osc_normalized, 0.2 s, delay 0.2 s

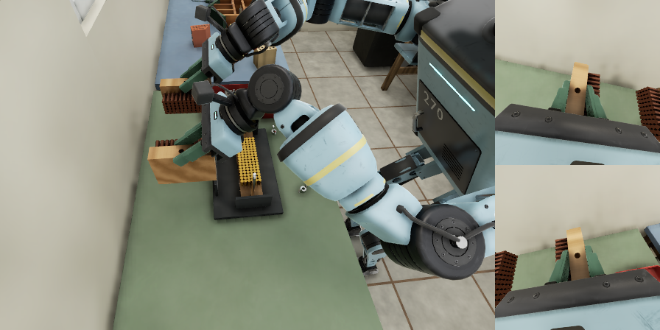R 757 -111 220, 79 0 -62, -1 -100 0, 30. L 758 109 222, 78 0 -62, 0 -100 0, 30. Base. Camera 683 430 596, -10 -60 -80, -99 11 4

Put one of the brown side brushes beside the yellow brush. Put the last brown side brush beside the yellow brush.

[-0.272, 0.011, 0.003, 0.000, 0.000, 0.000, 0.64, -0.274, -0.010, 0.002, 0.000, 0.000, 0.000, 0.65, 0.000, 0.000, 0.000]
